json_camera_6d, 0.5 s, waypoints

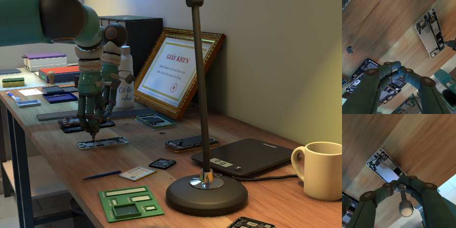R -203 32 1244, 2 97 24, -31 24 -92, 3, tips 0 -9 145, 12 9 146, -12 13 145. L -206 0 1389, -18 98 1, -34 -5 -94, 0, tips 0 6 145, 12 -4 146, -12 -3 146. Base. Camera 391, -2 -97 -25
{"right": {"position": [-0.203, 0.032, 1.244], "rotation": [0.950, 0.055, -0.309, -0.313, 0.240, -0.919], "gripper": 0.003, "thumb": [0.000, -0.009, 0.145], "index": [0.012, 0.009, 0.146], "middle": [-0.012, 0.013, 0.145]}, "left": {"position": [-0.206, 0.000, 1.389], "rotation": [0.922, 0.174, -0.345, -0.341, -0.052, -0.939], "gripper": 0.000, "thumb": [0.000, 0.006, 0.145], "index": [0.012, -0.004, 0.146], "middle": [-0.012, -0.003, 0.146]}, "base": [0.000, 0.000, 0.000]}

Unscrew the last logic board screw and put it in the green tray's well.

{"right": {"position": [-0.203, 0.033, 1.245], "rotation": [0.949, 0.055, -0.309, -0.313, 0.240, -0.919], "gripper": 0.000, "thumb": [0.000, 0.005, 0.139], "index": [0.012, 0.004, 0.145], "middle": [-0.012, -0.004, 0.138]}, "left": {"position": [-0.206, -0.001, 1.389], "rotation": [0.922, 0.174, -0.345, -0.341, -0.052, -0.939], "gripper": 0.000, "thumb": [0.000, 0.004, 0.144], "index": [0.012, -0.002, 0.145], "middle": [-0.012, -0.002, 0.146]}, "base": [0.000, 0.000, 0.000]}
